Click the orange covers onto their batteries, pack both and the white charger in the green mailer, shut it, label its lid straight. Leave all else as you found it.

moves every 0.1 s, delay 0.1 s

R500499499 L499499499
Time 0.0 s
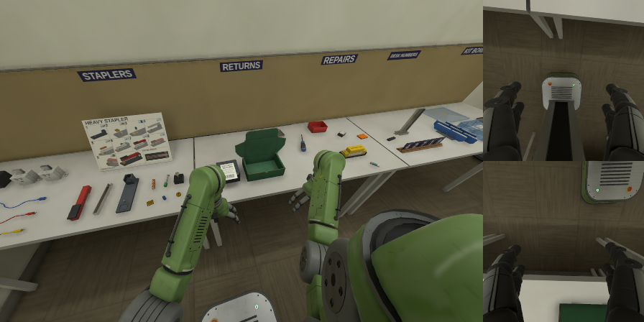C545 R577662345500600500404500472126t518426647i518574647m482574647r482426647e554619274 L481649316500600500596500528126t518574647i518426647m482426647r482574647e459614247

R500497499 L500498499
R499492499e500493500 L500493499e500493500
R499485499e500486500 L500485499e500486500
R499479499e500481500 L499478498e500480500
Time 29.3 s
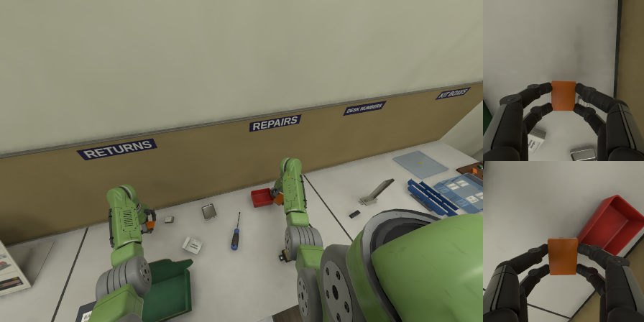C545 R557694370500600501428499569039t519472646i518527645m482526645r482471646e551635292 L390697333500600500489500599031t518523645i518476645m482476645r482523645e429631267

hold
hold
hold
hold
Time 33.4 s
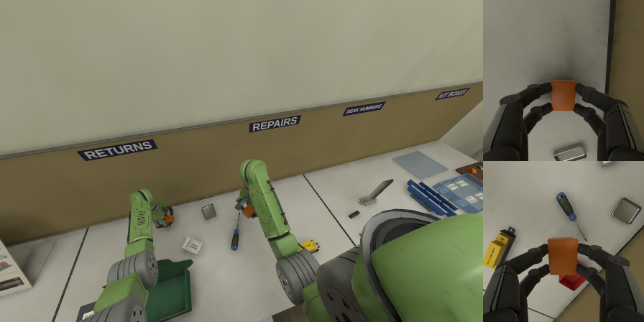C545 R513667339500600500422500563039t519472646i518527645m482526645r482471646e541627270 L403712348507599513490488599031t518523645i518476645m482476645r482523645e431633272

L503499502
L503499502
L503499502499500501500
L503500501497500502500
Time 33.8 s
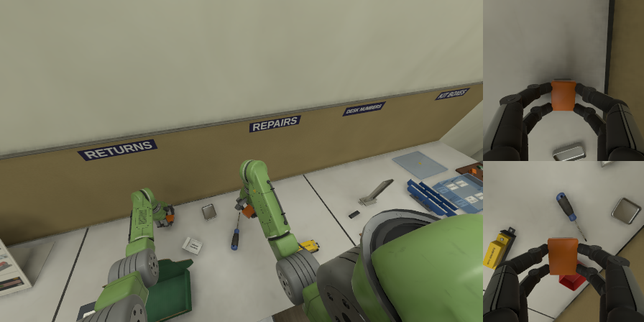C545 R513667339500600500422500563039t519472646i518527645m482526645r482471646e541627270 L404712349507599513490488599031t518523645i518476645m482476645r482523645e432633273

L503501501496500502500
L502500501496500502500
L502500501496500502500
L501500501496500503500
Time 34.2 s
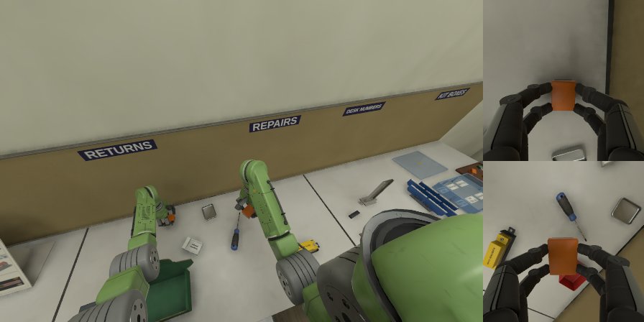C545 R513667339500600500422500563039t519472646i518527645m482526645r482471646e541627270 L405713350504600508490493599031t518523645i518476645m482476645r482523645e432631276

L502500500496500503500
L502500500496500502500
L501500500497500501500
L500501499
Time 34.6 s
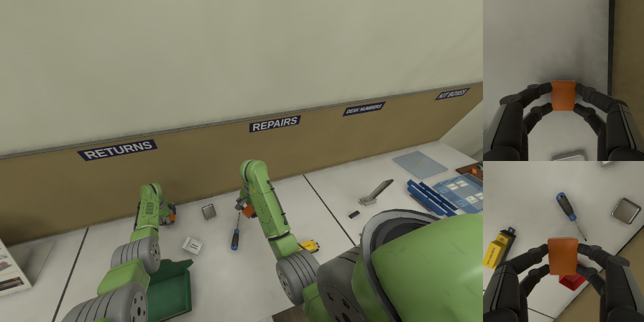C545 R513667339500600500422500563039t519472646i518527645m482526645r482471646e541627270 L405713350501600502490499600031t518523645i518476645m482476645r482523645e432628280

L500501499500500501500
L501499499500500501500
hold
hold
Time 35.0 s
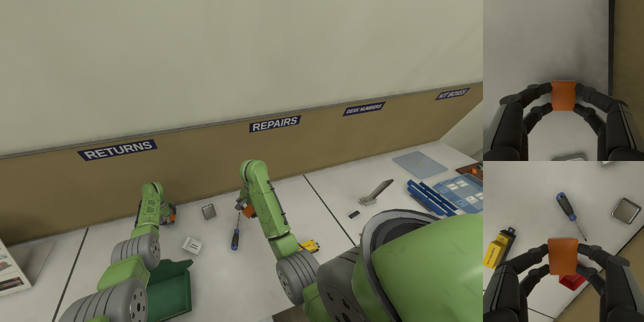C545 R513667339500600500422500563039t519472646i518527645m482526645r482471646e541627270 L405714351500600500490500600031t518523645i518476645m482476645r482523645e432627282

L500502499
L500504499
L500506498
L501509498
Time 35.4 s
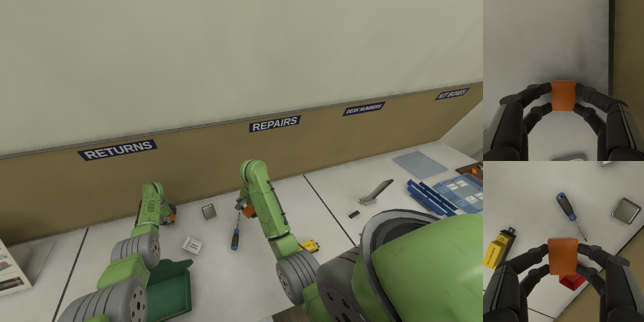C545 R513667339499600500422500563039t519472646i518527645m482526645r482471646e541627270 L405714351500600500490500600031t518523645i518476645m482476645r482523645e431626282

L501512497
L501514497
L501516497
L501517497
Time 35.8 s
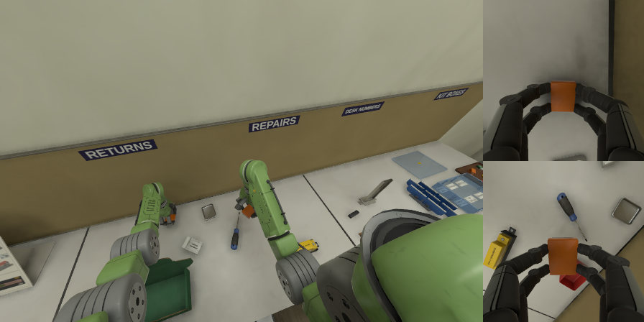C545 R513667340499600500422499563039t519472646i518527645m482526645r482471646e540627272 L404715353499600501490499600031t518523645i518476645m482476645r482523645e430625286

Lt500477491i500535485m500535485r500467486
Lt500476490i500536484m500537484r500466485
Li500537484m500538483r500465484
L501515495
L501511496
